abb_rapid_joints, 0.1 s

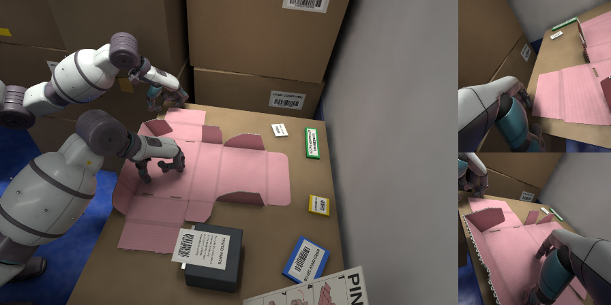R joints 58 15 -33 105 16 -84 23, 748 -16 762, 0 1 -100, 97 26 0, 49, tips 21 11 153, 21 106 154, 9 54 91. L joints 50 13 -2 103 4 -91 18, 765 293 747, -7 -3 -100, -96 -27 7, 27, tips 24 -26 134, 24 -92 136, 8 -54 93. Torso joints 398. Base. Camera 808 -544 1415, 16 66 -74, 98 -18 5
T_ROB_R: MoveAbsJ [58.1,15.2,-33.0,104.6,15.7,-84.2,22.8], vmax, fine, tool0;
T_ROB_R: g_MoveTo 49.1;
T_ROB_R: Set_thumb [21.2,10.5,152.9];
T_ROB_R: Set_index [20.9,105.7,154.4];
T_ROB_R: Set_middle [8.5,54.3,90.8];
T_ROB_L: MoveAbsJ [50.1,13.1,-2.3,102.7,4.2,-90.7,18.4], vmax, fine, tool0;
T_ROB_L: g_MoveTo 26.9;
T_ROB_L: Set_thumb [24.4,-25.9,133.6];
T_ROB_L: Set_index [24.3,-92.1,135.9];
T_ROB_L: Set_middle [8.4,-54.3,92.5];
Set_torso [398.1];
Set_base [0.0,0.0,0.0];

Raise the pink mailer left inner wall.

T_ROB_R: MoveAbsJ [58.2,15.1,-33.2,103.3,16.1,-84.7,22.6], vmax, fine, tool0;
T_ROB_R: g_MoveTo 51.8;
T_ROB_R: Set_thumb [21.4,8.7,153.0];
T_ROB_R: Set_index [21.2,107.5,154.6];
T_ROB_R: Set_middle [8.6,54.3,90.2];
T_ROB_L: MoveAbsJ [50.9,13.1,-2.6,103.1,4.8,-91.9,17.8], vmax, fine, tool0;
T_ROB_L: g_MoveTo 23.9;
T_ROB_L: Set_thumb [24.5,-25.8,133.6];
T_ROB_L: Set_index [25.2,-86.0,133.8];
T_ROB_L: Set_middle [8.4,-54.3,92.6];
